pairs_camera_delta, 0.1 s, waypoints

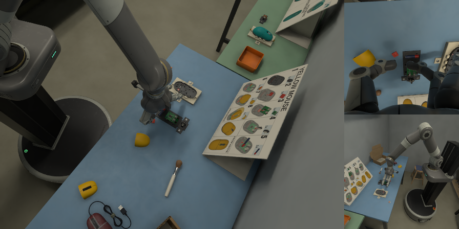R -64 -6 894, -5 40 92, 61 -71 34, 22, tips 0 -24 158, 30 125 157, 0 22 160, -30 123 159. Camera 861, 9 -43 -90

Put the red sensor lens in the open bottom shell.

position x=-9 y=+12 z=+4 rotation rx=+1.4 ry=-11.2 rz=-21.5 grip=+1 thumb thumb_x=+0 thumb_y=+0 thumb_z=+0 index index_x=+0 index_y=+0 index_z=+0 middle middle_x=+0 middle_y=+0 middle_z=+0 ring ring_x=+0 ring_y=+2 ring_z=-2
